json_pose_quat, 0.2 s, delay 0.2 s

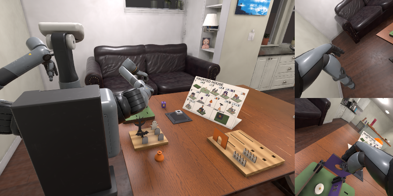R 699 -453 215, 3 -10 -99, 5 -99 11, 0, tips 16 39 123, 24 54 125, 6 53 124, -13 42 56. L 583 168 371, 0 0 -100, -100 0 0, 96, tips 17 13 122, 29 -106 123, 6 -107 125, -18 -107 121. Base. Camera -521 -87 673, 86 -29 -42, -31 -95 1
{"right": {"position": [0.699, -0.453, 0.215], "rotation": [0.052, 0.998, 0.028, 0.014], "gripper": 0.000, "thumb": [0.016, 0.039, 0.123], "index": [0.024, 0.054, 0.125], "middle": [0.006, 0.053, 0.124], "ring": [-0.013, 0.042, 0.056]}, "left": {"position": [0.583, 0.168, 0.371], "rotation": [0.000, 0.707, -0.707, 0.000], "gripper": 0.096, "thumb": [0.017, 0.013, 0.122], "index": [0.029, -0.106, 0.123], "middle": [0.006, -0.107, 0.125], "ring": [-0.018, -0.107, 0.121]}, "base": [0.000, 0.000, 0.000]}

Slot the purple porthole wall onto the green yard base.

{"right": {"position": [0.700, -0.453, 0.185], "thumb": [0.022, 0.072, 0.105], "index": [0.022, 0.033, 0.115], "middle": [0.006, 0.039, 0.115], "ring": [-0.013, 0.043, 0.056]}}
